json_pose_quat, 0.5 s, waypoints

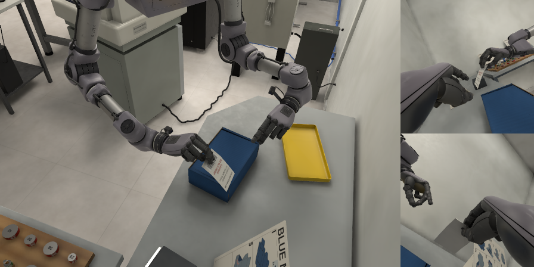R 422 -149 1002, 77 40 -49, 42 25 87, 0, tips 14 41 123, 21 51 125, 5 51 125, -12 43 55, -28 40 51. L 436 49 977, 1 -64 -77, -40 70 -59, 13, tips 17 -47 123, 25 -101 126, 5 -49 125, -11 -41 60, -27 -38 55. Base. Camera 868 -522 1695, -56 43 -71, 60 80 1
{"right": {"position": [0.422, -0.149, 1.002], "rotation": [0.269, 0.437, 0.745, 0.427], "gripper": 0.000, "thumb": [0.014, 0.041, 0.123], "index": [0.021, 0.051, 0.125], "middle": [0.005, 0.051, 0.125], "ring": [-0.012, 0.043, 0.055], "little": [-0.028, 0.040, 0.051]}, "left": {"position": [0.436, 0.049, 0.977], "rotation": [0.066, 0.193, -0.920, 0.336], "gripper": 0.013, "thumb": [0.017, -0.047, 0.123], "index": [0.025, -0.101, 0.126], "middle": [0.005, -0.049, 0.125], "ring": [-0.011, -0.041, 0.060], "little": [-0.027, -0.038, 0.055]}, "base": [0.000, 0.000, 0.000]}

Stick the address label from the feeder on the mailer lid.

{"right": {"position": [0.370, -0.055, 0.983], "rotation": [0.287, 0.482, 0.710, 0.426], "thumb": [0.019, 0.064, 0.113], "index": [0.020, 0.034, 0.117], "middle": [0.005, 0.042, 0.120], "little": [-0.028, 0.040, 0.052]}, "left": {"position": [0.416, 0.043, 0.942], "rotation": [0.049, 0.213, -0.903, 0.371], "thumb": [0.016, -0.046, 0.124], "middle": [0.005, -0.048, 0.125], "ring": [-0.012, -0.041, 0.061], "little": [-0.027, -0.039, 0.055]}}
